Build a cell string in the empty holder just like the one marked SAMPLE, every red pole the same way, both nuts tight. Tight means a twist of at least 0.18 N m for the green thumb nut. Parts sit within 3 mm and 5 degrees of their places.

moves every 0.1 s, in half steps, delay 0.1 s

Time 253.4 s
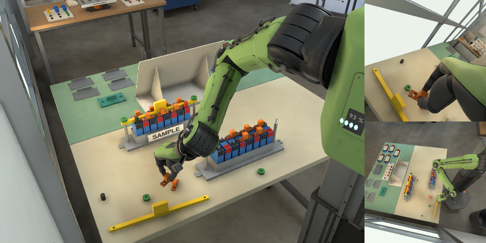C537 R481668417495600504427494568004t515532624i516557625m506545563r490543556e533600463

B484500476
B472501461
R511498509 B463501452
B457502445
B455502439
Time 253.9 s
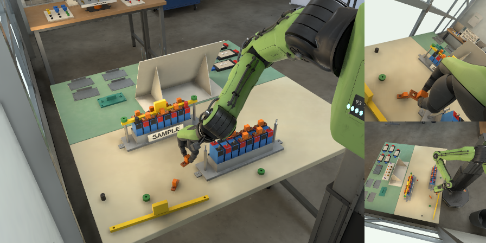C537 R500668441496600504438494578004t515532624i516557625m506545563r490543556e554600475

B457502440
B463501447
B471500459
Rt503517495m500500499 B481500474
B492499488
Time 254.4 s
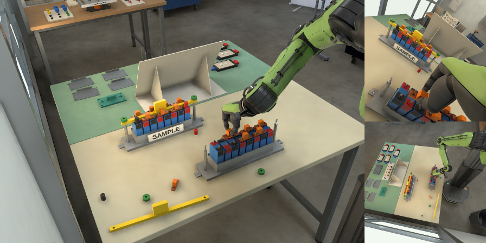C537 R534668468496600505455494589004t515532624i516557625m506545563r490543556e595600492

R491500495
hold
hold
hold
hold
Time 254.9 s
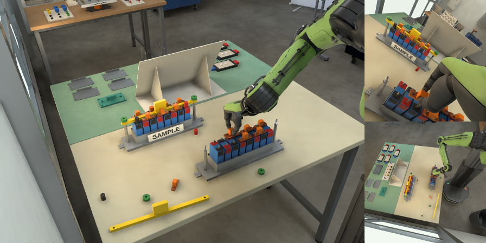C537 R534668469497600505455494589004t515533624i516557625m506545563r490543556e599600493

hold
hold
hold
hold
R498516504500504498500 B500500500
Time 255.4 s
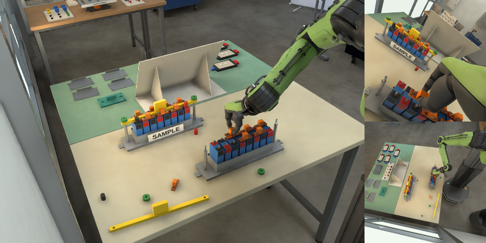C537 R535668469497600505456494589004t515533624i516557625m506545563r490543556e599600493

R494534505498508496500
R494536503498506496500
R496526502498502496500
R500514502
hold
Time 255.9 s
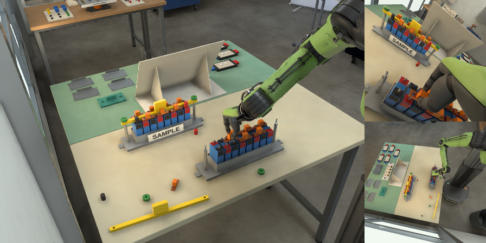C537 R534675470500600503459497591004t515533624i516557625m506545563r490543556e601606489

hold
hold
hold
R500504498498498502500
R502508500496496502500
R502510502496498502500
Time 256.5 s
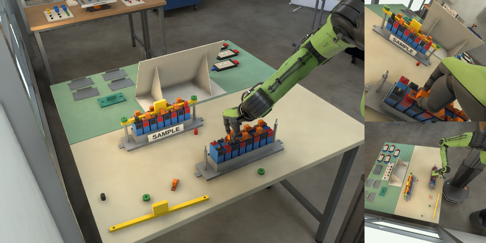C537 R534676470500600503458498591004t515533624i516557625m506545563r490543556e602606489

R500510500
R500510500498500500500
R500510500
R500512500498500498500
R500512500
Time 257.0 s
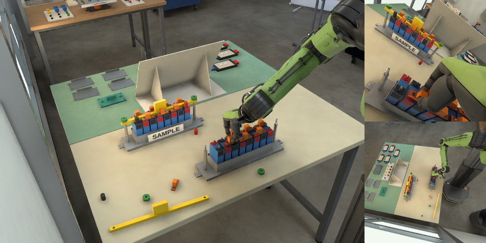C537 R534679470499600500458499591004t515533624i516557625m506545563r490543556e603606489

R500508500
hold
hold
Rt502515495i502485495
Rt501507498i501493498
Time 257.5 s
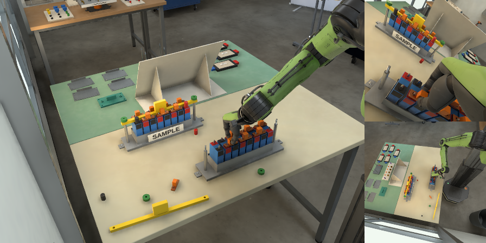C537 R534680470500600499458500591004t515533624i516557625m506545563r490543556e603607488

Rt500499500i500500499
Rt500498500i500501500
Rt500497500i500503500
Rt500497500i499504500
Rt500493500i499510500m500500502r500499503
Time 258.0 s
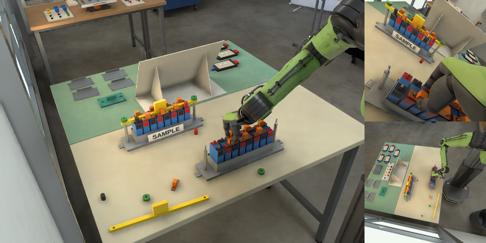C537 R534680470499600499458500591008t515530624i516559626m506545562r490543556e603607488

Rt500496500m500499507r500498506
Rm500499505r500498506
Rm500499507r500499505
Rr500500504
R500492498m500500505r500500503
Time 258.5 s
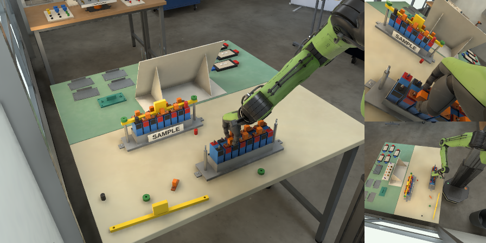C537 R534680470499600499458500591017t515525624i515569626m506544569r490540563e603607488

R500482498502500502500m500500502
R494464497504496504500m500500502
R485450493506492503500
R462460483506484501500
R435482474502472498500
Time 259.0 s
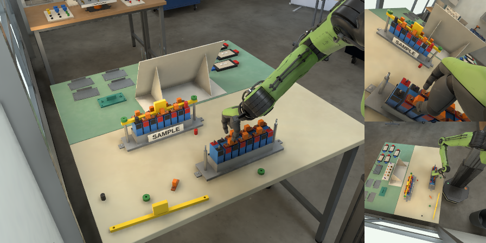C537 R533673470497600503455496589017t515525624i515569626m507543574r490540566e600603491

R421496467500466498500
R419500465500466498500
R419500465502466498500
R419498465502464500500
R420498463504464500500
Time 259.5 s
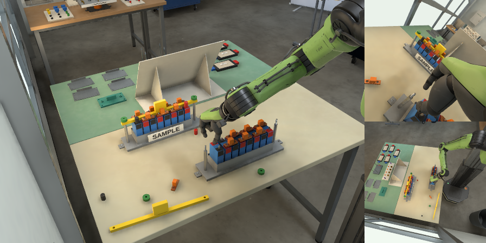C537 R513671461498600504431496573017t515525624i515569626m507543574r490540566e593614483

R420498463504464502500
R420498463504466502500
R422498463506466501500
R431498468506470501500
R445498475506476503500
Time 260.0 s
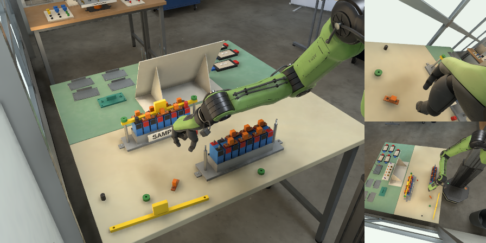C537 R492671451497600507412494546017t515525624i515569626m507543574r490540566e582625470

R468498485504484502500
R489500493
hold
hold
R500500502
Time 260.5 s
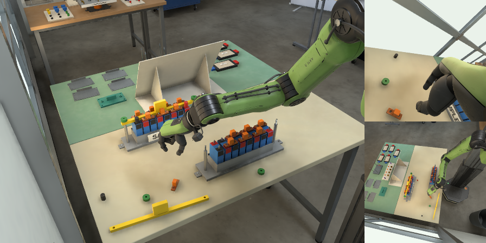C537 R484671447495599510407492535017t515525624i515569626m507543574r490540566e577628465

hold
hold
R500500502
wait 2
R500528500498498500500
R500560500494498499500
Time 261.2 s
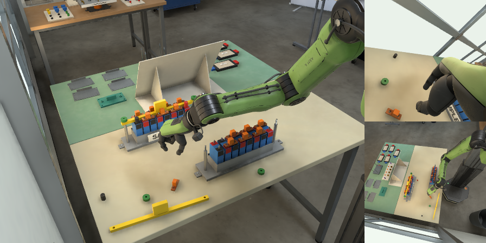C537 R483671448495599510407492535017t515525624i515569626m507543574r490540566e577627465

R502582500494498497500
R502590500494496497500
R500594500494496497500
R500594502494496497500
R500578500494498499500
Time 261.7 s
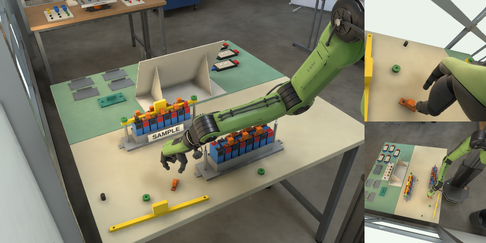C537 R484695448498600503405497532017t515525624i515569626m507543574r490540566e579631458

R500558500496498498500
R500540502
R500526502
R500514500498500500500
hold
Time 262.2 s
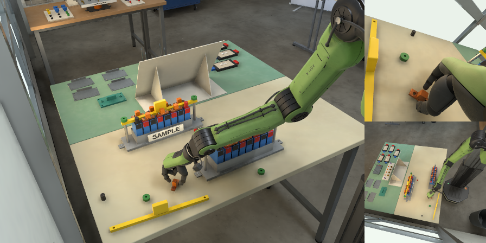C537 R484708448500600501405499531017t515525624i515569626m507543574r490540566e576634453

hold
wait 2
Rt500504500i500494499
Rt500505500i500493499
hold
Rt500504500i501496500
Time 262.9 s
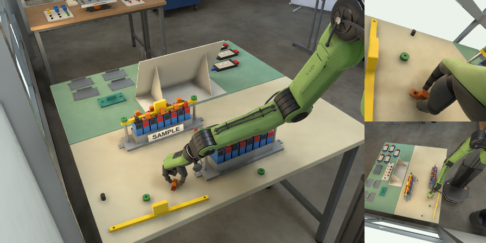C537 R484708448499600500405499531010t515529624i515564625m507543574r490540566e576634452

Rt500504500i501496500
Rt500504500
Rt500504500i500496500
Rt500501500i499500500
Rt500507498i500494498m500500499r500500499
Rt501513495i502488495m500500497r500500497
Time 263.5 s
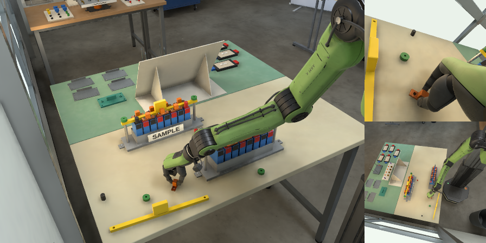C537 R484708447499600500405499531004t515533625i515560625m507543574r490540566e576634452

Rt502516494i503484494
Rm500500497r500500497
R500498500m500500497r500500497
R500488500t501515495m500500497
R500472500502500500500m500500497r500500497
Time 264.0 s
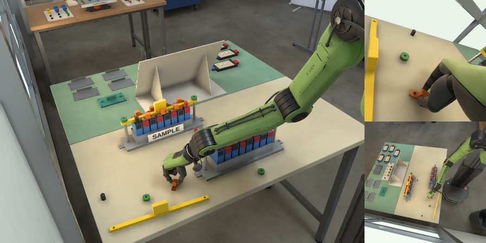C537 R484708448499600500405499531002t515535624i516559625m507544570r490541561e576634452

R502442500504502502500
R502418498504502504500m500500497r500501497
R502406496506502503500
R504406496506504503500t502515495m500500497r500501498
R502404496506504503500
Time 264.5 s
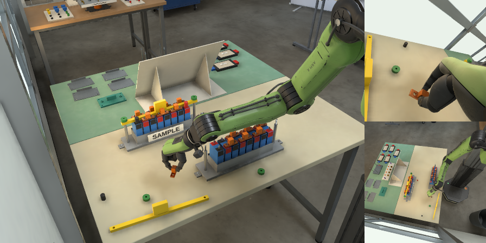C537 R484689448497600505406495533002t515534624i516559625m507544566r490541557e579631459

R502412496506504503500
R500446496504502502500m500501498r500501499
R500482498
hold
hold
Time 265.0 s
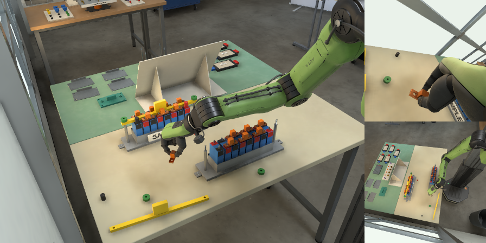C537 R484674447495600508406492535002t515534624i516559625m507545562r490543556e579628465

hold
hold
hold
R500500498
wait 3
R500494500
R500482500e500482500
R500470500e500468500
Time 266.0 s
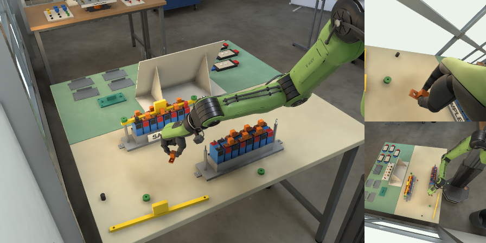C537 R484673447495600508407492535003t515534624i516559625m507545562r490543556e578628464

R500468500e502466500
R502480500e502480500
hold
hold
hold
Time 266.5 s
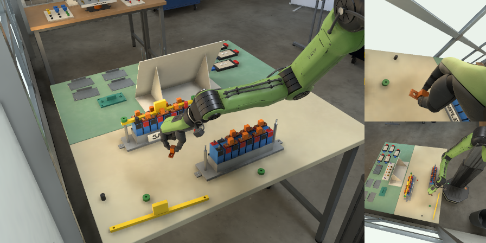C537 R484668447495600508406492535002t515534624i516559625m507545562r490543556e579622464

hold
R515498509498508500500
R530498521496516500500
R543498532496524498500
R552500537496530498500
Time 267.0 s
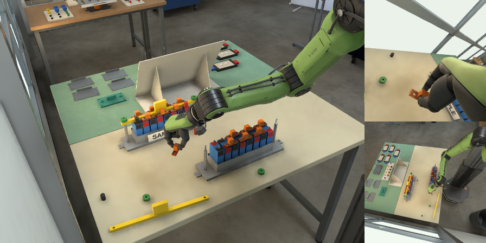C537 R488668450496600507410493542002t515534624i516559625m507545562r490543556e581621467

R558500541496532498500
R558500541496532500500
R558500539498534500500
R560500537498534500500
R560500537500532500500
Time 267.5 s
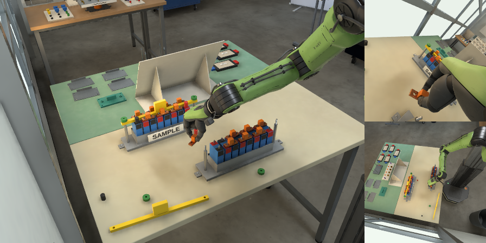C537 R504668461498600504426496567003t515534624i516559625m507545562r490543556e588613478

R560500539500532502500
R560500537502534502500
R557500535502532502500
R549500530502526502500
R538500523502520502500
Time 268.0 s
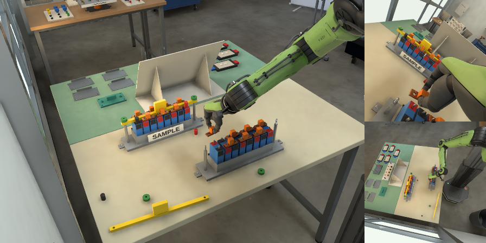C537 R520668471496600505449494586003t515534624i516559625m507545562r490543556e594604486

R521500512502512500500
R508500503
hold
hold
R500514498498508496500
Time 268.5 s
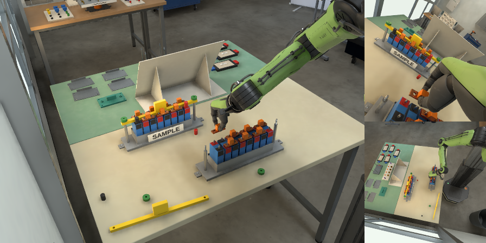C537 R524668474497600507456492589003t515534624i516559625m507545562r490543556e596602488

R500530498495512494500
R500536498495510494500t503515495
R498530500496504496500
R498518500
hold
